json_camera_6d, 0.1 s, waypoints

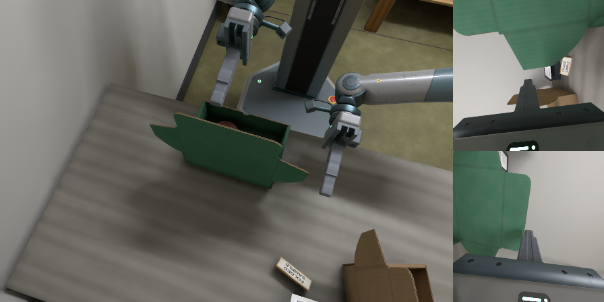R -18 -103 622, -32 93 -19, -6 -22 -97, 0. L 221 87 688, -32 91 -28, 3 30 95, 0. Base. Camera 1686, 0 -38 -92
{"right": {"position": [-0.018, -0.103, 0.622], "rotation": [0.946, 0.298, -0.126, -0.059, -0.222, -0.973], "gripper": 0.000}, "left": {"position": [0.221, 0.087, 0.688], "rotation": [-0.947, -0.296, 0.126, 0.032, 0.303, 0.953], "gripper": 0.000}, "base": [0.000, 0.000, 0.000]}

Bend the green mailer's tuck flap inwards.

{"right": {"position": [-0.025, -0.085, 0.615], "rotation": [0.943, 0.303, -0.136, -0.070, -0.218, -0.973], "gripper": 0.000}, "left": {"position": [0.221, 0.087, 0.689], "rotation": [-0.948, -0.295, 0.117, 0.024, 0.299, 0.954], "gripper": 0.000}, "base": [0.000, 0.000, 0.000]}
